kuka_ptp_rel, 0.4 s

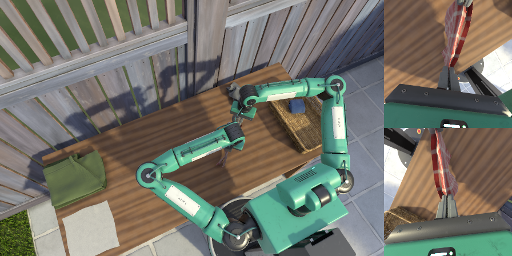R joints 112 27 -96 102 117 -86 -59, 514 -40 1132, -10 11 -99, 74 67 0, 2. L joints 106 33 -81 125 105 -91 46, 421 66 1134, 9 -10 -99, -73 -68 0, 3. Torso joints 637. Base. Camera 75 438 2326, 39 -19 -90, -43 -90 1

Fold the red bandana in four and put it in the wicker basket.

R: PTP_REL {A1 4.45, A2 2.20, A3 1.95, A4 2.83, A5 3.47, A6 -1.64, A7 11.52}
R: GRIP(0.0)
L: PTP_REL {A1 2.01, A2 0.35, A3 4.47, A4 -2.49, A5 5.26, A6 -3.61, A7 -10.74}
L: GRIP(2.2)
